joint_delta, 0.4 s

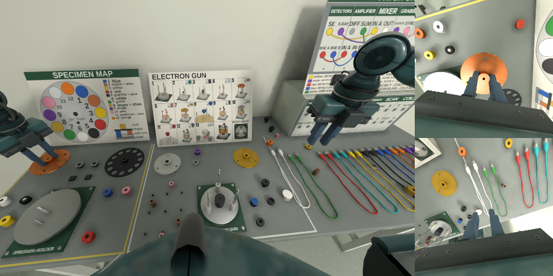R joints 114 74 -100 117 102 -99 52, 375 -334 190, 0 0 -100, -15 -99 0, 23. L joints 106 73 -110 85 -85 85 -104, 457 479 99, 1 1 -100, 90 -44 0, 25. Torso joints 380. Base. Camera 112 -7 463, 73 -6 -68, -9 -100 0

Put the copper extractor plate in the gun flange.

R500501500500500500500500 L529495540677511552772475
